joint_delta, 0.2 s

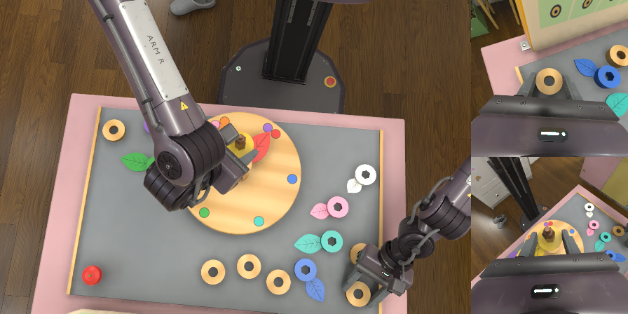R joints 122 22 -135 80 -65 77 0, 465 -109 279, -55 40 -74, 59 81 0, 50. L joints 69 41 -97 69 -22 -8 88, 702 206 30, 62 -28 -73, -41 -91 0, 54. Torso joints 760. Base. Camera 676 -86 1044, -24 -3 -97, -15 99 0

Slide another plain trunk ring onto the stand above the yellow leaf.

R432515521497526438511490 L500500500499499501500490 B500500500
